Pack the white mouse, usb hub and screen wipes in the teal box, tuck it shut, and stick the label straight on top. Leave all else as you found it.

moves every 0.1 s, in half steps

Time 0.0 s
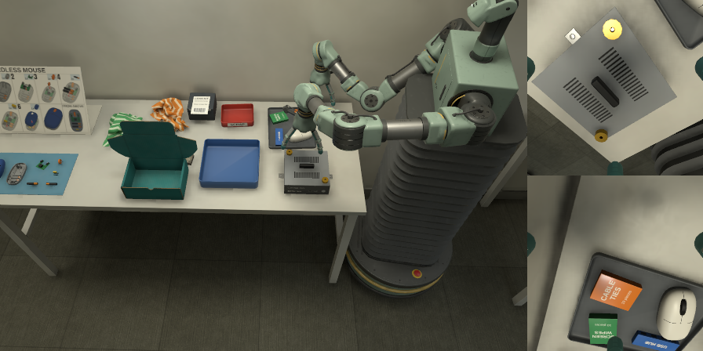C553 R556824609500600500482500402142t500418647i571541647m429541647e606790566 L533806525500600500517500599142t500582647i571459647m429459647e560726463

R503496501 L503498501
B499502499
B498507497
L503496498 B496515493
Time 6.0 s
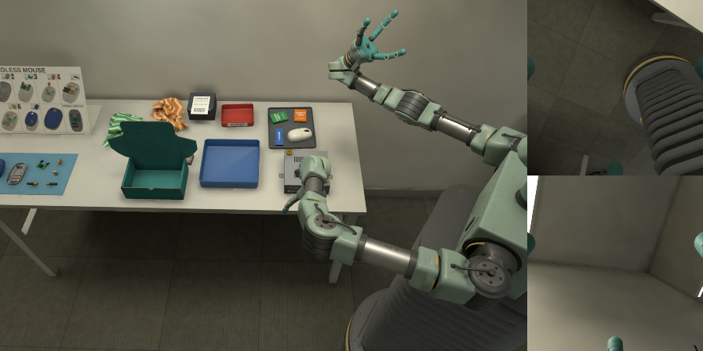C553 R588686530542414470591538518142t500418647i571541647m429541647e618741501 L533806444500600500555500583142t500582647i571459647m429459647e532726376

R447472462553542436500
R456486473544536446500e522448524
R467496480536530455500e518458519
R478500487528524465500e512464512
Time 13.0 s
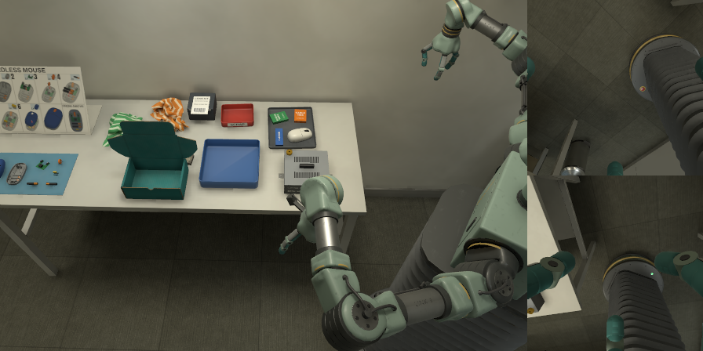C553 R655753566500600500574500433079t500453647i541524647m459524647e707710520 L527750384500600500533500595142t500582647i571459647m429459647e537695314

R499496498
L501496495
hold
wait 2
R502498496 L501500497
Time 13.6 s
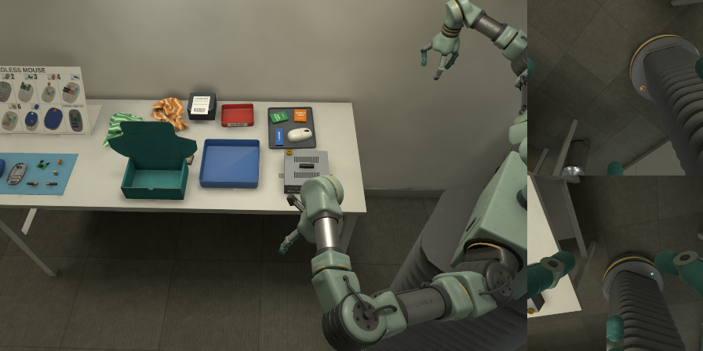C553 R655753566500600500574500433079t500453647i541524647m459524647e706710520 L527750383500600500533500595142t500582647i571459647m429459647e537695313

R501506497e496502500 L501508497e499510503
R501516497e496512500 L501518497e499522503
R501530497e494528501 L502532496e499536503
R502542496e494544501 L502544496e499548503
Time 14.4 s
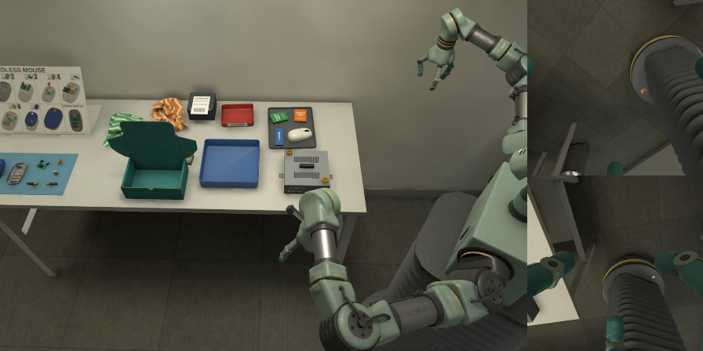C553 R655766566500600500574500433079t500453647i541524647m459524647e707721520 L527764383500600500533500595142t500582647i571459647m429459647e537707313

R500556496e494556501 L501558497e499558503
R501556495e494558501 L500558496e499560503
R502558496e494560501 L501560497e499562503
R502560496e494562501 L501560497e499564503
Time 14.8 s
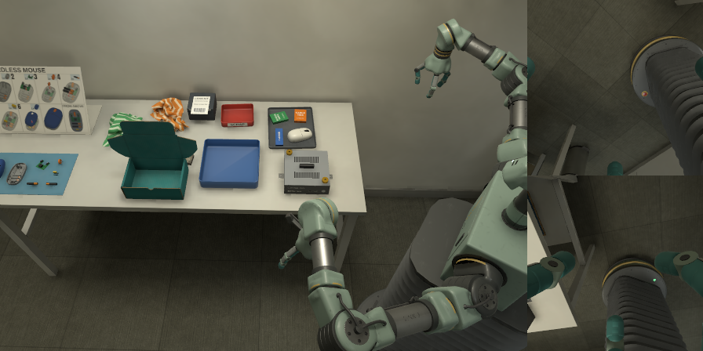C553 R655776566500600500574500433079t500453647i541524647m459524647e707730520 L527773383500600500533500595142t500582647i571459647m429459647e537716313

R501560497e494562501 L501560497e499564503
R501558497e494562501 L501560497e499564503
R501558497e494562501 L501562497e499564503
R501558497e494562501 L501562497e499564503
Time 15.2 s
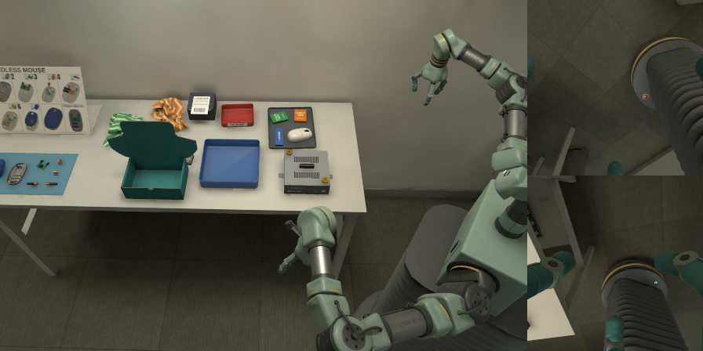C553 R655786566500600500574500433079t500453647i541524647m459524647e707740520 L527783383500600500533500595142t500582647i571459647m429459647e537726313

R501560497e494564501 L501564497e499566503
R501560497e494562501 L501560497e499566503
R501560497e494564501 L501560497e499566503
R501562497e496564500 L501562497e498566501
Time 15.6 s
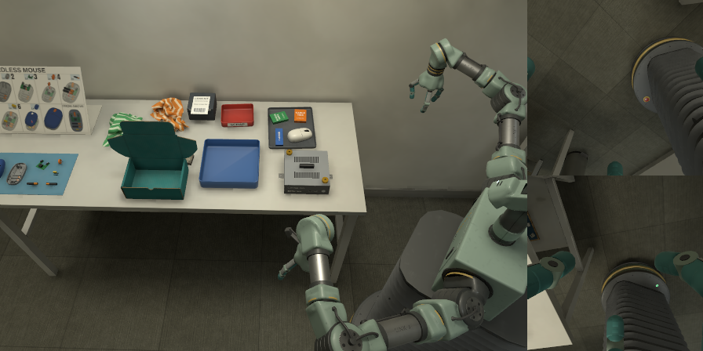C553 R655795566500600500574500433079t500453647i541524647m459524647e707750520 L527793383500600500533500595142t500582647i571459647m429459647e537736313

R501562497e497564502 L502564496e498566501
R502558496e496560500 L502560496e499562503
R502556496e496558500 L501558497e499560503
R502552496e494558501 L501554497e499558503
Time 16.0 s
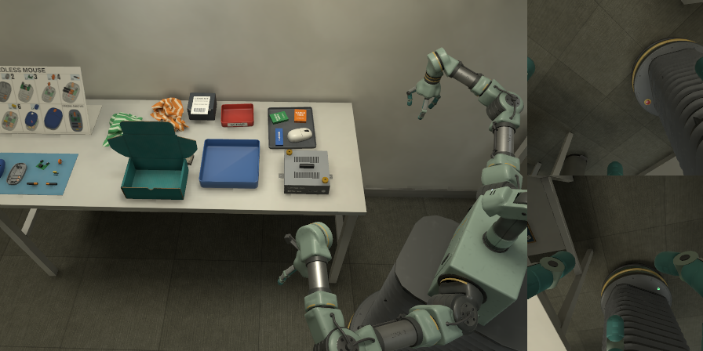C553 R655805566500600500574500433079t500453647i541524647m459524647e707760520 L527802383500600500532500595142t500582647i571459647m429459647e537746313

R501546497e492554502 L501548497e500554504
R501534497e492542502 L501536497e499544503
R501522497e494528501 L501522497e499530503
Le499516503
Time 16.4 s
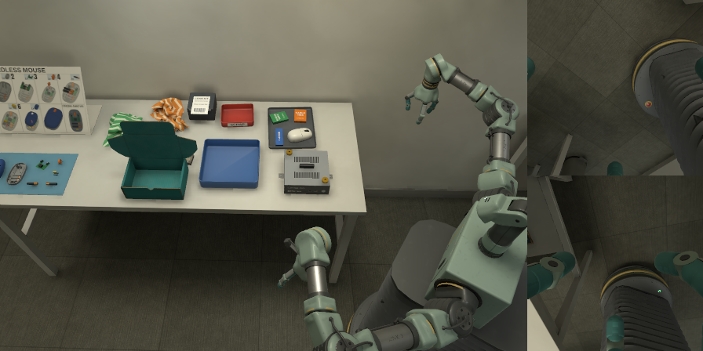C553 R655811566500600500574500433079t500453647i541524647m459524647e706767520 L527808383500600500533500595142t500582647i571459647m429459647e537753313

hold
hold
R501498497
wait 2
B501500500
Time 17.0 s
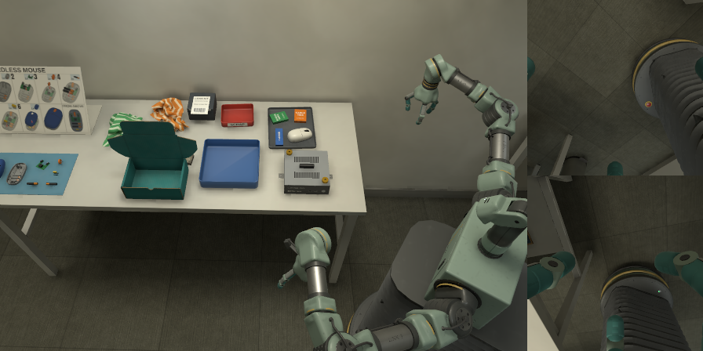C553 R655811566500600500574500433079t500453647i541524647m459524647e706768520 L527808383500600500533500595142t500582647i571459647m429459647e537754313

B505502500
B511505500
L497502499 B517509500
B523512500
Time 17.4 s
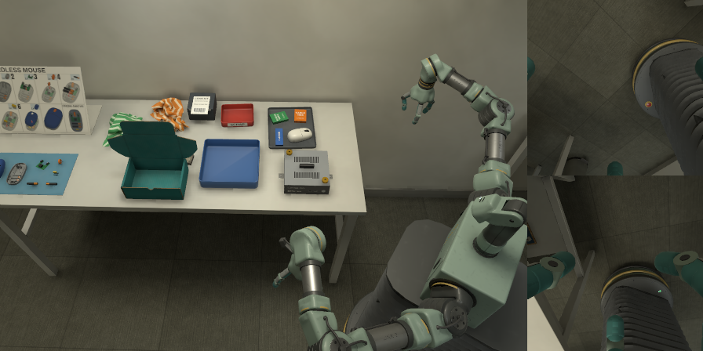C553 R650811567500600500574500433079t500453647i541524647m459524647e702768521 L522808384500600500533500595142t500582647i571459647m429459647e533754314

B528515500
B533517500
B538519500
B543522500
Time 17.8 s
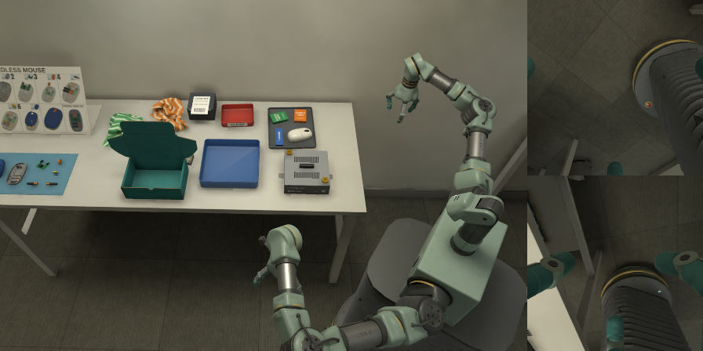C553 R634811569500600500574500433079t500453647i541524647m459524647e687768522 L506808386500600500532500595142t500582647i571459647m429459647e518754316

B547524500
B550526500
B554527500
B557529500
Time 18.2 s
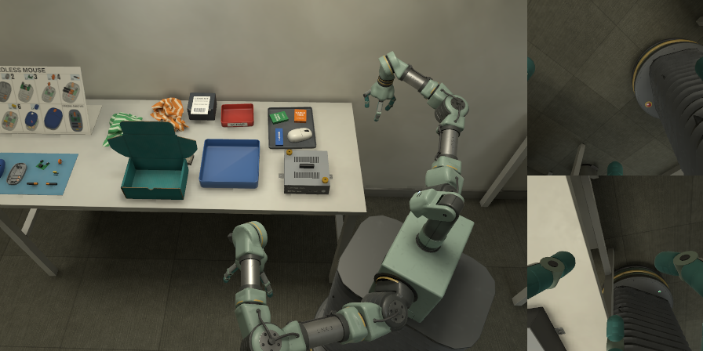C553 R610811572500600500574500433079t500453647i541524647m459524647e664768525 L482808389500600500533500595142t500582647i571459647m429459647e495754319

B560531500
B561532500
B563532500
B564532500
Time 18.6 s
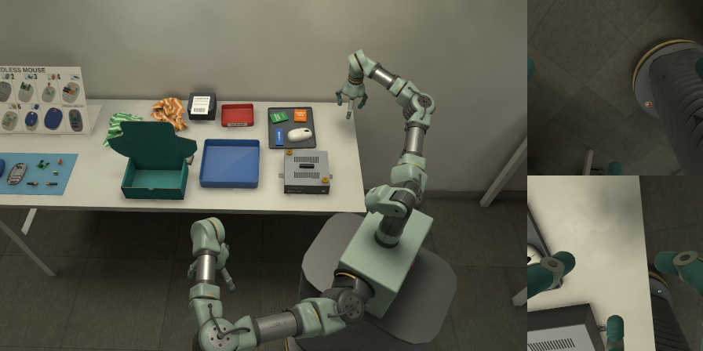C553 R581811575500600500574500433079t500453647i541524647m459524647e636768528 L453809392500600500533500595142t500582647i571459647m429459647e467754322

B564533500
B563533500
B563532500
B562531500
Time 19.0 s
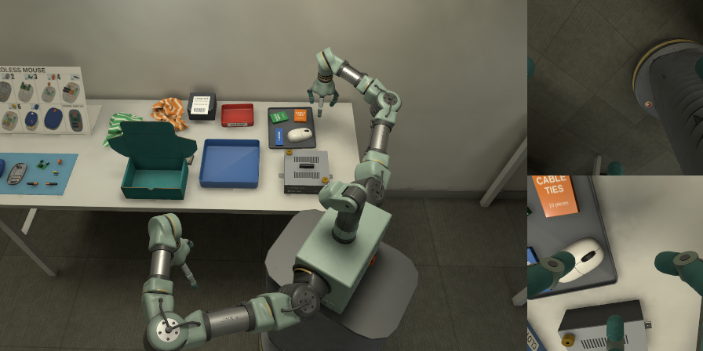C553 R552811578500600500574500433079t500453647i541524647m459524647e607768532 L424808396500600500533500595142t500582647i571459647m429459647e437754326

B560531500
B557530500
B555528500
B552526501
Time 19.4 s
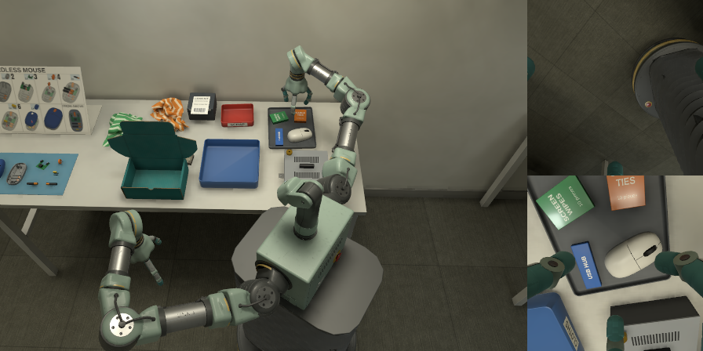C553 R525811582500600500574500433079t500453647i541524647m459524647e580768535 L397809399500600500533500595142t500582647i571459647m429459647e410754329

B548524501
B543522500
B539520499
B534518500
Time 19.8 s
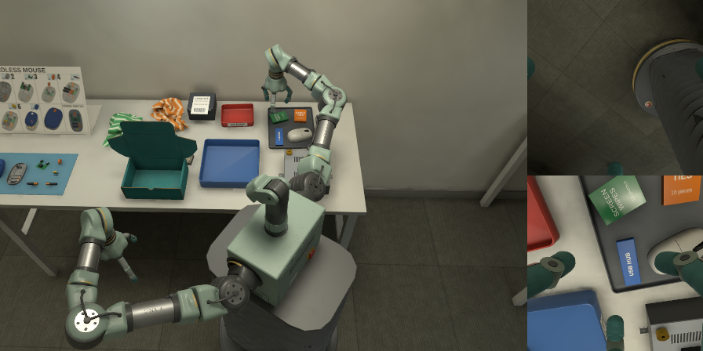C553 R506811584500600500574500433079t500453647i541524647m459524647e559768538 L378809401500600500533500595142t500582647i571459647m429459647e390754331

B529515500
B523512500
B518509500
B512506500
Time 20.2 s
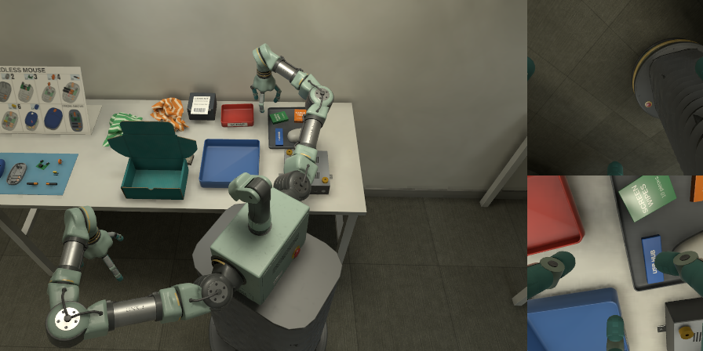C553 R495811585500600500574500433079t500453647i541524647m459524647e548768539 L367809402500600500532500595142t500582647i571459647m429459647e378754332

B506503500
hold
hold
hold
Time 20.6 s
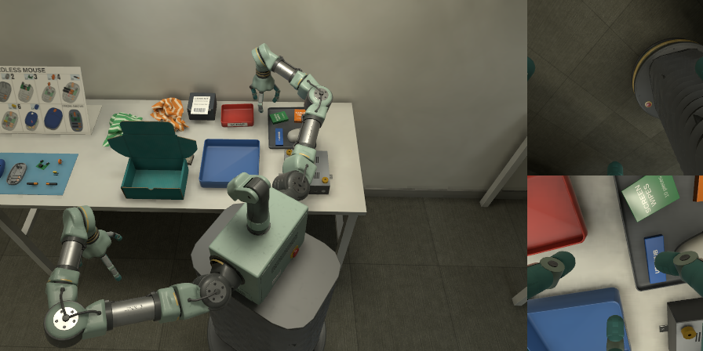C553 R495811585500600500574500433079t500453647i541524647m459524647e546768539 L367808402500600500532500595142t500582647i571459647m429459647e377754332

hold
hold
hold
hold
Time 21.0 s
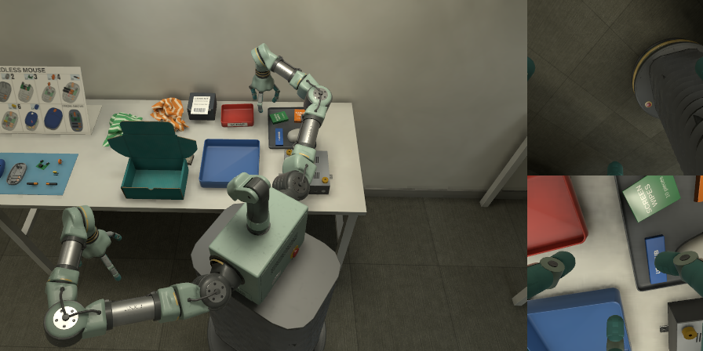C553 R494811585500600500574500433079t500453647i541524647m459524647e546768539 L367809403500600500532500595142t500582647i571459647m429459647e377754333

hold
R517504509
R535512523
R565526547
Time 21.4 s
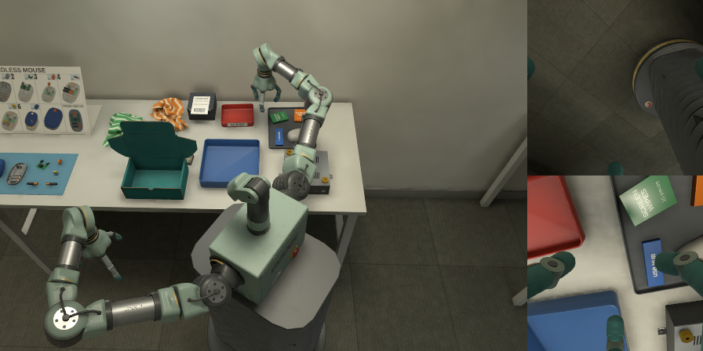C553 R497812587500600500574500433079t500453647i541524647m459524647e546768539 L367809402500600500532500595142t500582647i571459647m429459647e377754333

R587538564
R597558568
R589574563
R567590546
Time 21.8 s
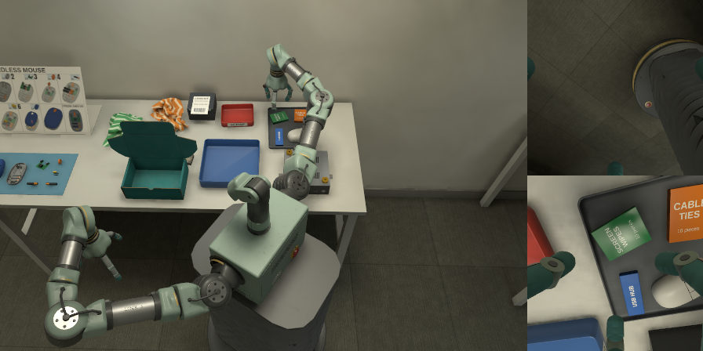C553 R510821598500600499574500433079t500453647i541524647m459524647e548772539 L367808403500600500532500595142t500582647i571459647m429459647e377754333

R543598530502502499500
R524594513
R511580503
R503552498
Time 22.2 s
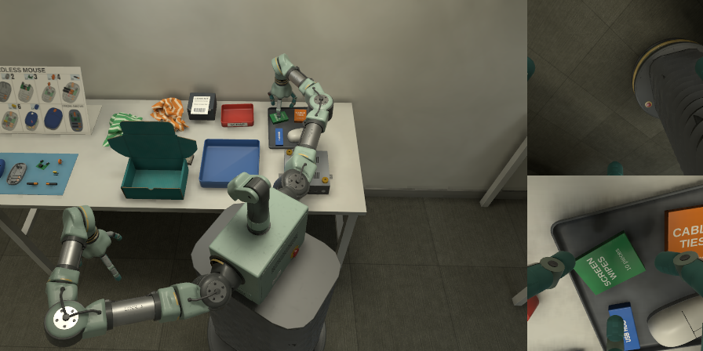C553 R514836601500600500573499432079t500453647i541524647m459524647e549777539 L367808403500600500532500595142t500582647i571459647m429459647e377754333

R501528497
hold
hold
hold
hold
